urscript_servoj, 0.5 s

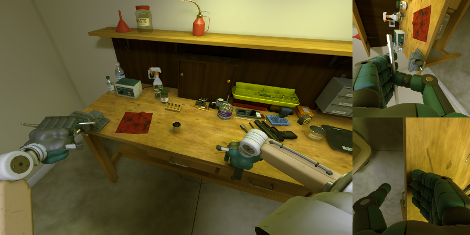R joints -20 51 118 33 -81 62, 324 -504 35, 21 -21 -95, 68 -67 30, 59, tips 0 -72 180, 43 13 184, 14 13 184, -14 13 184, -43 13 184. L joints 19 7 108 24 -64 -14, 669 138 249, 81 -36 -46, -42 19 -89, 0, tips 0 -29 148, 43 -48 185, 14 -48 185, -14 -48 185, -43 -48 185. Torso joints 687. Camera 92 -43 695, 68 -35 -65, -46 -89 0
servoj([-0.3442, 0.8832, 2.0678, 0.5685, -1.4158, 1.0791]) # right
rq_move(159) # right
set_thumb([0.000, -0.072, 0.180]) # right
set_index([0.043, 0.013, 0.184]) # right
set_middle([0.014, 0.013, 0.184]) # right
set_ring([-0.014, 0.013, 0.184]) # right
set_little([-0.043, 0.013, 0.184]) # right
servoj([0.3280, 0.1145, 1.8869, 0.4162, -1.1234, -0.2424]) # left
rq_move(255) # left
set_thumb([0.000, -0.029, 0.148]) # left
set_index([0.043, -0.048, 0.185]) # left
set_middle([0.014, -0.048, 0.185]) # left
set_ring([-0.014, -0.048, 0.185]) # left
set_little([-0.043, -0.048, 0.185]) # left
set_torso([0.687])

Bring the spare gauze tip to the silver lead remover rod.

servoj([-0.5464, 0.3688, 2.1045, -0.3471, -1.0051, 1.0386]) # right
servoj([0.3311, 0.1105, 1.8827, 0.4113, -1.1232, -0.2441]) # left
set_thumb([0.000, -0.034, 0.146]) # left
set_index([0.043, -0.037, 0.184]) # left
set_middle([0.014, -0.037, 0.184]) # left
set_ring([-0.014, -0.037, 0.184]) # left
set_little([-0.043, -0.037, 0.184]) # left
